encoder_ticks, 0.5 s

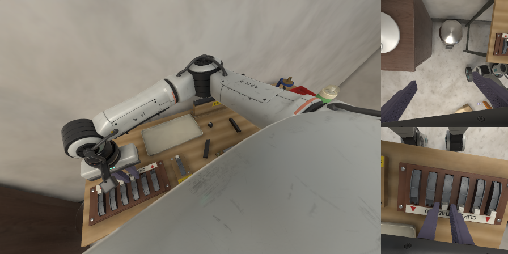R joints 83 5 -96 97 -99 84 -76, 368 50 842, 1 0 -100, 19 98 0, 24. L joints 16 121 -4 99 122 -97 6, 323 493 1125, 0 0 -100, 0 -100 0, 128. Torso joints 351. Base. Head -35 52. Camera 132 -43 1313, 50 -35 -79, -57 -82 0
2988,2104,954,3148,924,3007,1181,24,2226,3428,2002,3177,3438,941,2115,128,351,0,0,2048,1650,2641

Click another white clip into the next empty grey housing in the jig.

3003,2105,968,3157,938,3021,1186,24,2226,3428,2001,3178,3438,941,2115,128,351,0,0,2048,1651,2641
